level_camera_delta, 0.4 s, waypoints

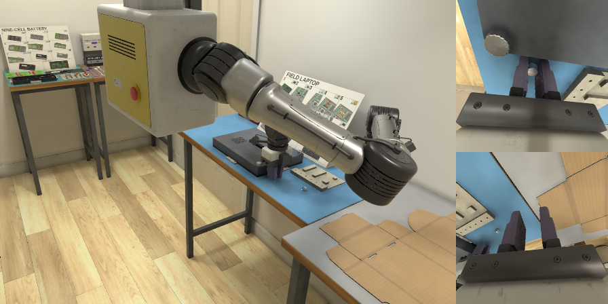R 425 500 898, 0 100 0, 24 0 -97, 24. L 182 602 1075, 0 100 0, 83 0 55, 14. Base. Camera 624, 1 44 90, 100 -3 0

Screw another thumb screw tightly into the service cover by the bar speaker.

R500500500500500500500 L500470510500500499486 B500500500
